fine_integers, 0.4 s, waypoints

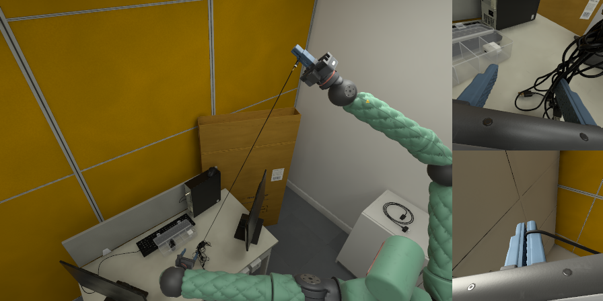R 464 417 1447, 15 80 58, 50 44 -75, 2. L 457 869 123, 94 -14 -30, -14 -99 2, 77. Camera -384 524 1702, 77 11 -63, 14 -99 1
46363,41657,144740,-9636,-1179,-5538,213,45654,86851,12271,24483,-1586,18020,7729

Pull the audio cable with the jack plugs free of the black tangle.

46274,40716,145472,-9731,-1255,-5566,0,45741,86969,12061,24742,-1532,18034,7665
